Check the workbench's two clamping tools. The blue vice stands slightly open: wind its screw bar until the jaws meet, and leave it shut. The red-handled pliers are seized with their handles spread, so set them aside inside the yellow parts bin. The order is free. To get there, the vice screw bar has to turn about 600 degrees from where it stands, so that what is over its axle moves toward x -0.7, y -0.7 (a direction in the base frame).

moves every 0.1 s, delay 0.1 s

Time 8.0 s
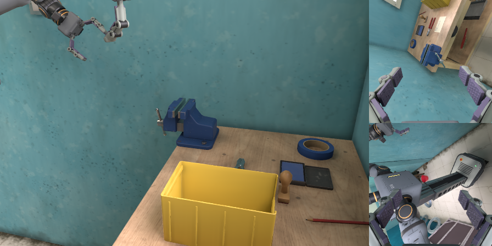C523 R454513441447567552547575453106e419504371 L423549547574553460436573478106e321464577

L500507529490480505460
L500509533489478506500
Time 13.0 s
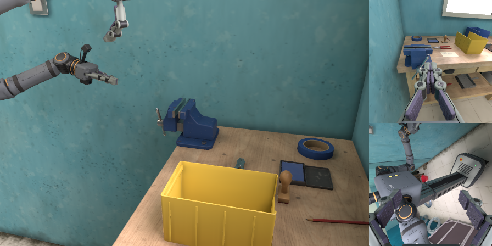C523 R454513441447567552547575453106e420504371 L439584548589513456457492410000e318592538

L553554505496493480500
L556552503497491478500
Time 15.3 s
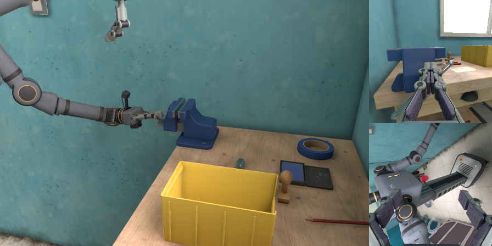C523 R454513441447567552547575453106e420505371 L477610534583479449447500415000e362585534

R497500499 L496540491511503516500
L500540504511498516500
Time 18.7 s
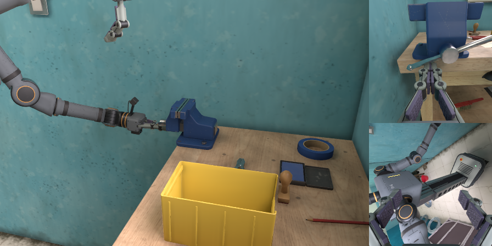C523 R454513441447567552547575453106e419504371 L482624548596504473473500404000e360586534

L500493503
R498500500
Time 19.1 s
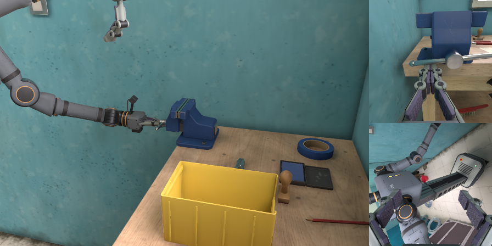C523 R454513441447566552547575453106e420504371 L483622549597501476476500403000e360586534

hold
R497499500
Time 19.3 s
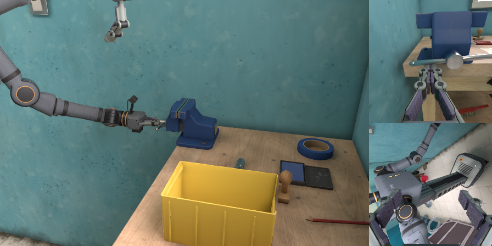C523 R454513441447567552547575453106e419503371 L483623549597501476476500403000e360586534

hold
hold
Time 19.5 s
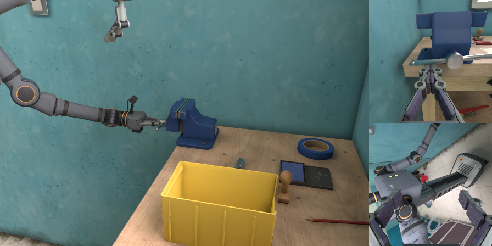C523 R454513441447566552547575453106e419504371 L483623549597501476476500403000e360586534

hold
L499497501500499499500
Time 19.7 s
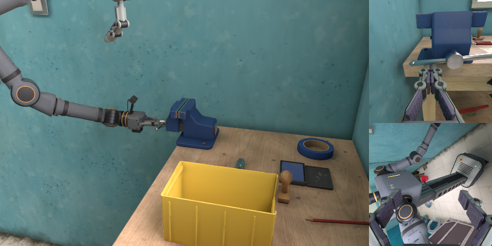C523 R454513441447567552547575453106e419504371 L483623549597501476476500403000e360586534

L499495501500499498500
L499492502499499497500
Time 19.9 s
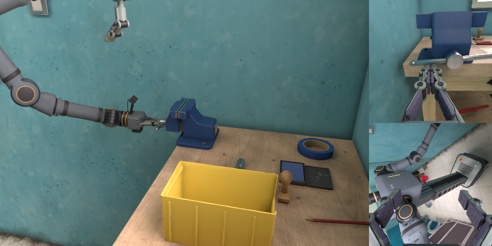C523 R454513441447566552547575453106e419504371 L483622549597500476476500403000e360586534

L499491502499499497500
L499490503499499496500
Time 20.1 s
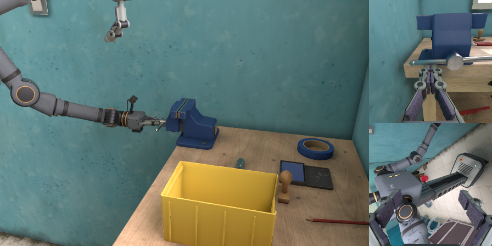C523 R454513441447566552547575453106e419504371 L483621550597499476476500403000e360586534

L499491503499499496500
L499489503499499495500
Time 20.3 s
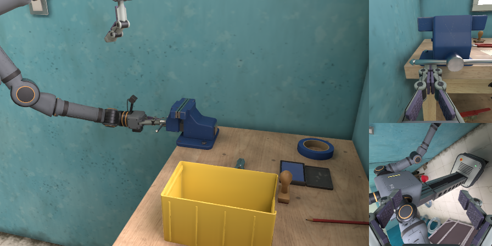C523 R454513441447566552547575453106e419504370 L483621550597497477477500403000e360586534

L499486503499499495500
L497498500500500500500
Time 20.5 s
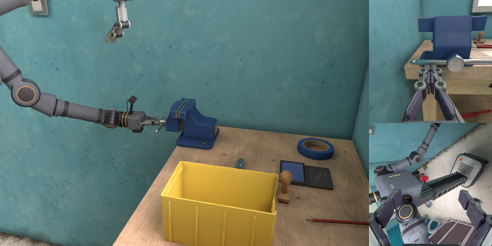C523 R455513441447566552547575453106e419503370 L483621550597496477477500403000e360586534

hold
hold
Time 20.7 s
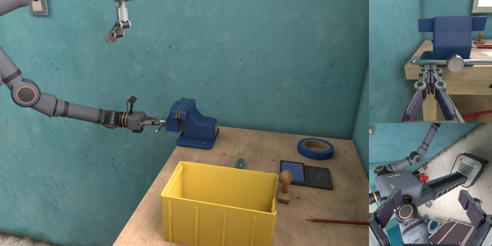C523 R454513441447566552547575453106e419503370 L483621550597497477477500403000e360586534

hold
hold
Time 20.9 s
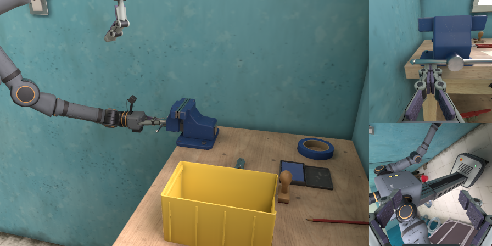C523 R454513441447567552547575453106e419503371 L482621550597497477477500403000e360586534

hold
L495499501
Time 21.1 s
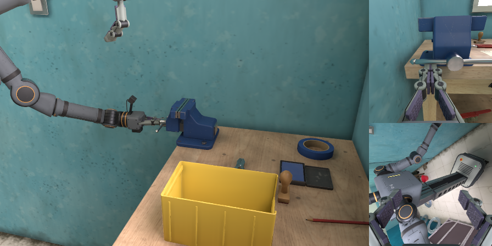C523 R454513441447566552547575453106e419503371 L482621550597497477477500403000e360586534

L489501501
L479502504
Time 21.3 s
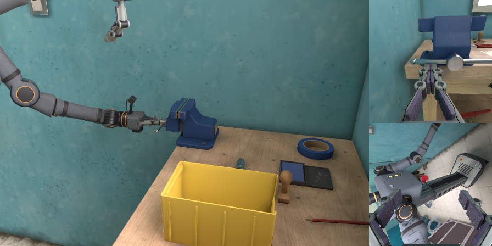C523 R454513441447566552547575453106e419504371 L482621550597497477477500403000e359586534

L468503506500500499540
L458501506500500499540
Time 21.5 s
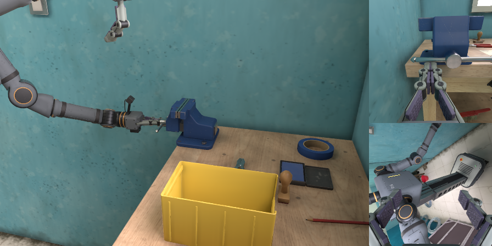C523 R454513441447566552547575453106e420504371 L478622551597497477477500403000e356588533

L451497503500500499540
L450494500500500500540
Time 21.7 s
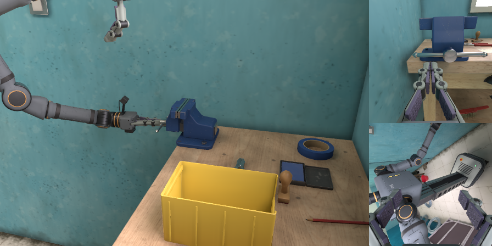C523 R454513441447566552547575453106e419504371 L471622552597497477477500403011e349590532

L453493496500500500540
L462493495500500500540
